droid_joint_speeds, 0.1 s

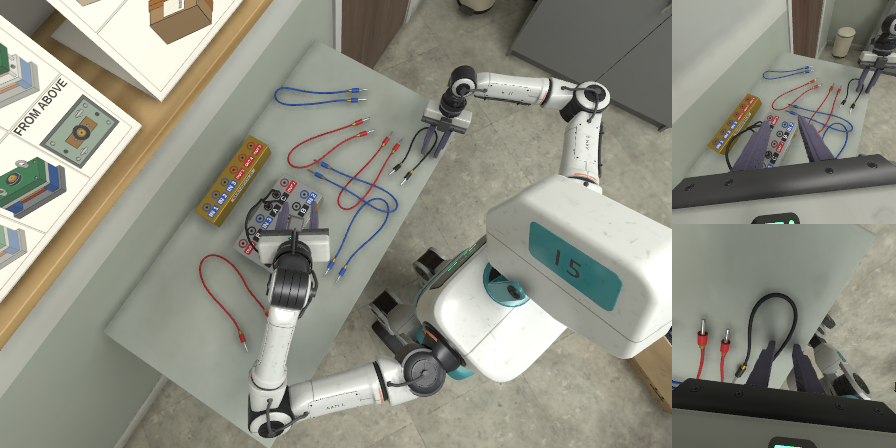R joints 85 62 -89 100 -73 85 98, 420 -259 19, -17 30 -94, -87 -49 0, 31. L joints 93 64 -49 116 -80 85 16, 469 205 316, 54 -45 -70, -64 -77 0, 50. Torso joints 324. Base. Camera 255 284 1085, 17 -15 -97, -66 -75 0

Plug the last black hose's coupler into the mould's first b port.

[-0.03, 0.00, -0.01, -0.02, -0.01, -0.03, -0.03, 0.76, 0.00, -0.02, -0.01, -0.01, -0.01, 0.00, 0.00, 0.61, 0.000, 0.000, 0.000, 0.00]
